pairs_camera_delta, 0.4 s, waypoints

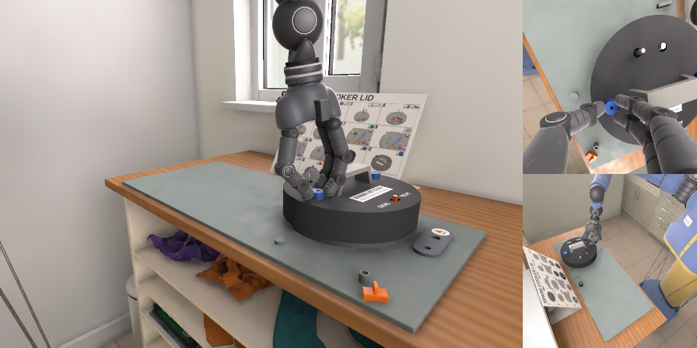R 96 21 568, 16 93 34, 90 -27 34, 13, tips 0 -19 176, 15 18 178, -15 17 178. Base. Camera 278, -1 -96 -27

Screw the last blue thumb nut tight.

position x=+1 y=-4 z=-1 rotation rx=-0.4 ry=-25.3 rz=-7.3 grip=+8 thumb thumb_x=+0 thumb_y=-4 thumb_z=+0 index index_x=+0 index_y=+3 index_z=+0 middle middle_x=+0 middle_y=+4 middle_z=+0 | base forward=+0 left=+1 turn_left=+0.0
